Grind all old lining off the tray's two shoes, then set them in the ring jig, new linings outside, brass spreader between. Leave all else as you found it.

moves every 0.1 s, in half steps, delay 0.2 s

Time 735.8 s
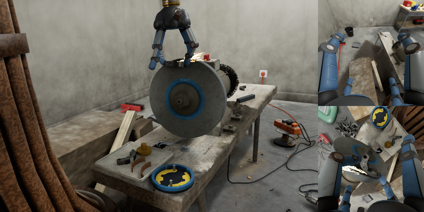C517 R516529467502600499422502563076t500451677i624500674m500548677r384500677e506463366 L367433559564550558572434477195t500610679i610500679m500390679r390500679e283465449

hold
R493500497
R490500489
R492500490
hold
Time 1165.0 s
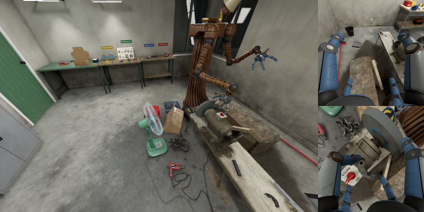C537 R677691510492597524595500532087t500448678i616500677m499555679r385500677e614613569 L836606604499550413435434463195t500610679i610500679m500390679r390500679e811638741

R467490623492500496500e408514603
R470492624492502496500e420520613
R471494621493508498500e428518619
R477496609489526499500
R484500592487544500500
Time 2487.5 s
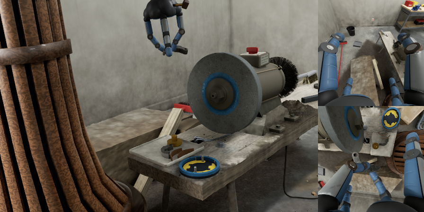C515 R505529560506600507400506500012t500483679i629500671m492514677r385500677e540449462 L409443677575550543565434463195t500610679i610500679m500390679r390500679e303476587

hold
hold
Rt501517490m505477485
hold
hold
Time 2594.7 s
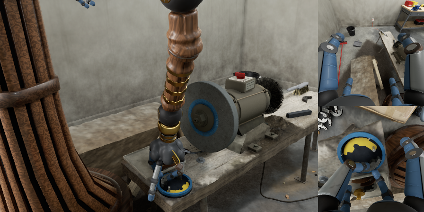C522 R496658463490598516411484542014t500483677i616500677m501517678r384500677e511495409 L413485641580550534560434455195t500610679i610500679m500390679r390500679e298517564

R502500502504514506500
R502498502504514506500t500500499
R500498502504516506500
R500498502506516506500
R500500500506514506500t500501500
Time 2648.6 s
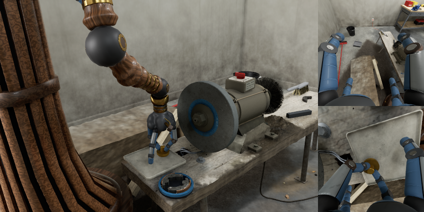C522 R494655512500600500410500543014t500483677i616500677m500517678r384500677e461528432 L413485641580550534560434455195t500610679i610500679m500390679r390500679e298517564

R477448460
R479456432
R486470409
R495484395
R501492394
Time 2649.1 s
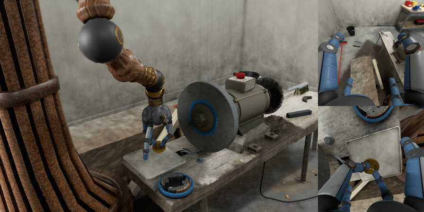C522 R490643498500600500410500544014t500483677i616500677m499517678r384500677e461520414 L413485641580550534560434455195t500610679i610500679m500390679r390500679e298517564

R515496399
R531500404
R542502411
R550504415
R551508423
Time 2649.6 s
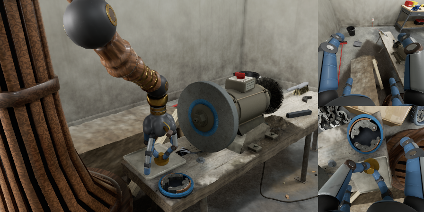C522 R496642470500600500410500543014t500483677i616500677m499517678r384500677e462508396 L413485641580550534560434455195t500610679i610500679m500390679r390500679e298517564

R545512433
R527520458
R513526481
R502518498
hold
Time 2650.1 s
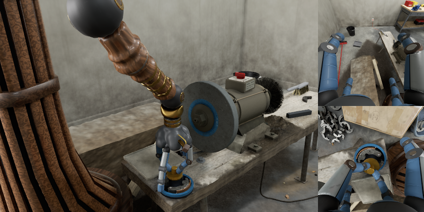C522 R505647455500600500410500543014t500483677i616500677m499517678r384500677e467504393 L413485641580550534560434455195t500610679i610500679m500390679r390500679e298517564

hold
R500498502
Rt500524484m502463472r501500500
hold
R500500502
hold
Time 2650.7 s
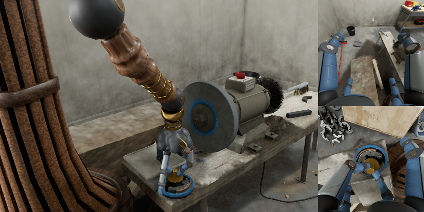C522 R506648455500600500410500543014t500483677i616500677m500517678r384500677e467505393 L413485641580550534560434455195t500610679i610500679m500390679r390500679e298517564

hold
hold
R498500502
R498504500
R498506500
R500506502
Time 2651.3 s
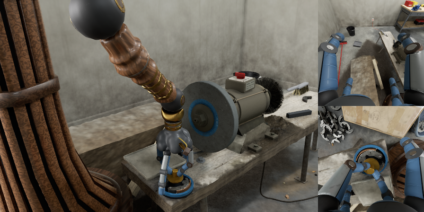C522 R505649455500600500410500543014t500483677i616500677m500517678r385500677e467505394 L413485641580550534560434455195t500610679i610500679m500390679r390500679e298517564

R500504502
R500504502
R500504500
R500504500
R500504500
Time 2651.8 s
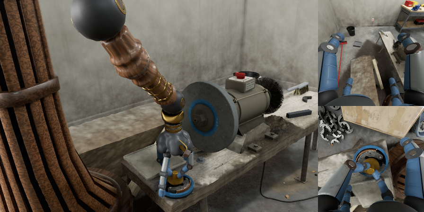C522 R506651455500600500410500543014t500483677i616500677m500517678r385500677e467506395 L413485641580550534560434455195t500610679i610500679m500390679r390500679e298517564

R500504502
R500506502
R500506502
R500508502
R498510502
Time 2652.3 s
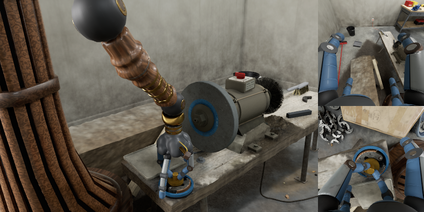C522 R506652455500600500410500543014t500483677i616500677m500517678r385500677e467507395 L413485641580550534560434455195t500610679i610500679m500390679r390500679e298517564

R498510502
R498508502
hold
hold
hold
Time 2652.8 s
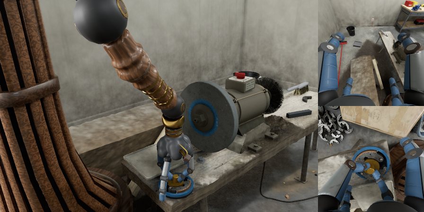C522 R506655455500600500410500543014t500483677i616500677m500517678r385500677e467508397 L413485641580550534560434455195t500610679i610500679m500390679r390500679e298517564

hold
R500500502
R500502502
R500504502
R498504500
R498506500
R498508502
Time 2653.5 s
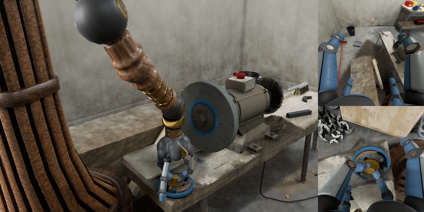C522 R506655455500600500410500543014t500483677i616500677m500517678r385500677e467508397 L413485641580550534560434455195t500610679i610500679m500390679r390500679e298517564

R500510502
R500498502
Rm500464473
hold
hold
hold
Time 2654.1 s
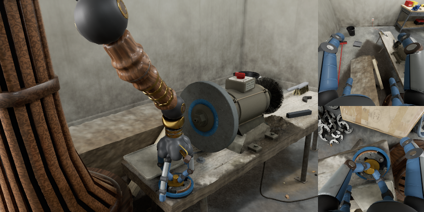C522 R506655455500600500410500543014t500483677i616500677m500517678r385500677e468508397 L414485641580550534560434455195t500610679i610500679m500390679r390500679e298517565

hold
R498502500t500516491m500475484
Rt500504498m500494497
Rt500499500m500501500
Rt500499500m500501500
Rt500498499m500501499
R500502502t500498499m500502499
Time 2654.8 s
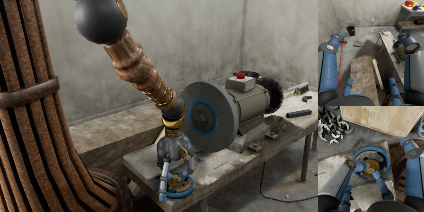C522 R506655455500600500410500543019t500481678i616500677m500520678r385500677e467508397 L413485641580550534560434455195t500610679i610500679m500390679r390500679e298517564

Rt500493500i509500496m500507500r491500496
Rt500492501i519500490m500509501r483500491
Rt500494501i520500489m500507501r483500491
Ri518500488m500503501r484500489
Ri513500490r485500489
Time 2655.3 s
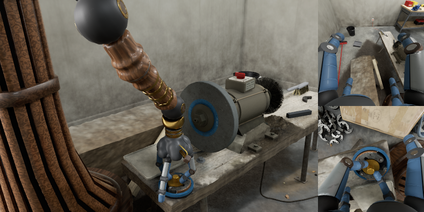C522 R506655455500600500410500543034t500473678i631500669m500527678r371500670e468508397 L413485641580550534560434455195t500610679i610500679m500390679r390500679e298517564

Ri509500492r488500490
Rt500500501i506500495r492500493
Rr496500497
hold
hold
